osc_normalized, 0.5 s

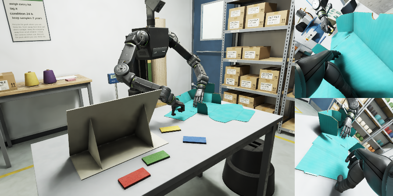R 428 -275 828, 5 12 -99, 36 93 13, 27, tips 14 12 91, 13 66 91, 5 37 63, -8 34 56, -18 33 50. L 428 23 804, 1 -2 -100, -13 99 -2, 81, tips 14 27 95, 20 -109 93, 3 -112 99, -13 -111 92, -33 -104 71. Base. Camera 959 -1264 1281, -59 75 -29, 80 60 -5

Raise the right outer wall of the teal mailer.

[-0.024, 0.046, -0.119, -0.022, 0.008, 0.000, 0.32, 0.000, 0.000, 0.000, 0.000, 0.000, 0.000, 0.000, 0.000, 0.000, 0.000, 0.000, 0.000, 0.000, 0.000, 0.000, 0.000, 0.000, 0.000, 0.000, 0.000, 0.000, -1.00, 0.000, 0.000, 0.000, 0.000, 0.000, 0.000, 0.000, 0.000, 0.000, 0.000, 0.000, 0.000, 0.000, 0.000, 0.000, 0.000, 0.000, 0.000]
